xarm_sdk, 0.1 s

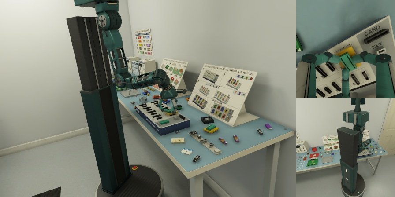R 385 48 55, 2 1 -100, -11 -99 -1, 31, tips 0 -23 134, 21 12 134, -20 11 133. Base. Camera 859 -895 509, -52 79 -32, 85 51 -11
arm.set_servo_cartesian([385.5, 47.9, 55.0, -179.6, -1.1, -6.5])
arm.set_gripper_position(177)
arm.move_thumb(0.0, -23.3, 134.0)
arm.move_index(21.5, 12.4, 134.1)
arm.move_middle(-19.9, 11.5, 133.4)
base.move(0.0, 0.0, 0.0)

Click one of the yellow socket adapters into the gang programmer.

arm.set_servo_cartesian([384.3, 47.6, 53.0, -179.9, -0.4, -6.6])
arm.set_gripper_position(91)
arm.move_thumb(0.0, -22.8, 135.3)
arm.move_index(17.8, 10.6, 134.9)
arm.move_middle(-17.5, 10.4, 134.7)
